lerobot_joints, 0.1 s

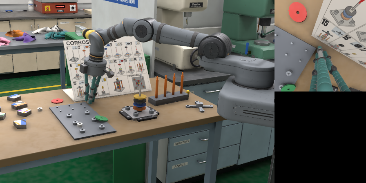R joints 11 -5 75 39 -18 66 -58, 775 -85 817, 17 -2 -99, 56 -82 11, 19. Torso joints 754. Camera -2 1298 1401, 34 -88 -32, -93 -37 3
{"j1.pos": 11.0, "j2.pos": -5.4, "j3.pos": 75.3, "j4.pos": 38.5, "j5.pos": -18.0, "j6.pos": 66.3, "j7.pos": -58.3, "grip.pos": 14, "t1.pos": 753.9}

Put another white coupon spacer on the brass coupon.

{"j1.pos": 11.3, "j2.pos": -5.7, "j3.pos": 74.2, "j4.pos": 40.3, "j5.pos": -17.7, "j6.pos": 65.5, "j7.pos": -58.0, "grip.pos": 9, "t1.pos": 754.0}
